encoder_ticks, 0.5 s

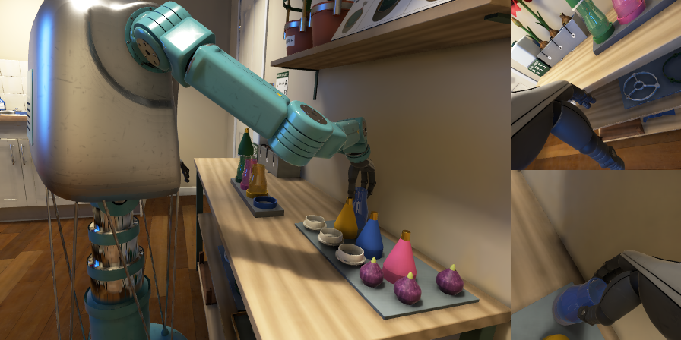R joints 45 46 -40 79 43 -56 23, 592 -369 106, 0 0 -100, 100 -2 0, 42, tips 15 16 124, 21 74 125, 4 74 125. L joints -25 47 -12 128 6 -52 44, 311 302 17, 0 0 -100, -100 0 0, 96, tips 15 12 123, 21 -106 124, 4 -106 125. Torso joints 333. Base. Camera -186 -795 368, 63 74 -24, 77 -64 5
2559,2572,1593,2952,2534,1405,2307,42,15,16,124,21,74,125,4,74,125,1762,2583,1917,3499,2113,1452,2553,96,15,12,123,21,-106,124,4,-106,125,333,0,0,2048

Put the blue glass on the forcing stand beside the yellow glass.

2578,2591,1605,3035,2541,1330,2341,27,16,37,121,21,61,122,5,66,123,1761,2583,1917,3499,2114,1453,2553,96,15,12,123,21,-106,124,4,-106,125,333,0,0,2048
